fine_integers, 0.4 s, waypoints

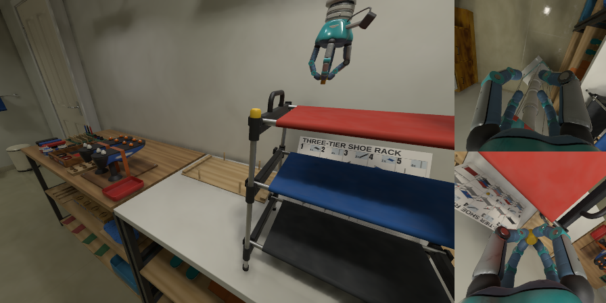R 511 -514 505, -1 7 -100, 85 53 3, 12, tips 0 -12 121, 14 0 121, 0 14 121, -12 0 120. L 331 270 504, 0 19 -98, 100 0 0, 40, tips 0 27 123, 27 0 123, 0 -27 123, -26 0 123. Base. Head -26 23. Camera 159 -40 497, 83 -40 -39, -43 -90 0
51104,-51449,50466,-15007,-27091,-839,1247,0,-1189,12057,1406,0,12116,0,1397,12120,-1194,0,12022,33073,26970,50374,-21188,-21213,-2057,4028,0,2680,12317,2670,0,12304,0,-2688,12330,-2614,0,12315,0,0,0,-4492,4010

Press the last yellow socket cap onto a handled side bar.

53323,-48788,50241,-14836,-27383,-440,57,100,1813,9452,-2782,100,6438,200,-2802,6521,2705,100,8222,33146,26969,50350,-21186,-21210,-2051,4045,0,2697,12322,2641,0,12336,0,-2672,12330,-2645,0,12324,113,28,-50,-4490,4010
